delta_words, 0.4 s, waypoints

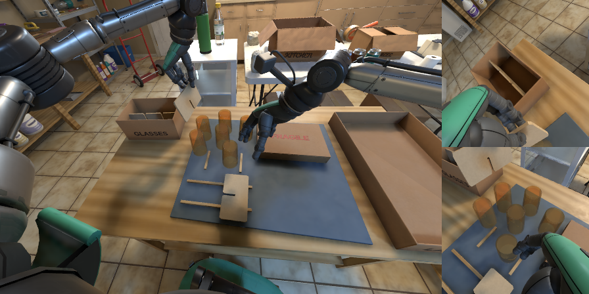R 56 315 275, -40 82 -41, -18 37 91, 84, tips 14 -3 124, 24 96 125, 7 97 125, -10 40 66, -22 39 59. L -120 260 510, 28 96 -4, 93 -28 -25, 1, tips 15 -39 125, 24 -56 126, 6 -56 126, -10 -41 60, -21 -40 55. Base. Head 20 40. Camera 473, -4 75 65, 100 6 0

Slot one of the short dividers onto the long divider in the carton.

R left 15 down 20 near 27 tipaway 12 ccw 24 tipright 1 close 1t500500500i500500500m500500499r500500500l500500500 L left 51 down 3 away 27 tipaway 2 cw 3 tipleft 6 close 1t500494498i499503499m500502499r500500500l500500500 B500500500
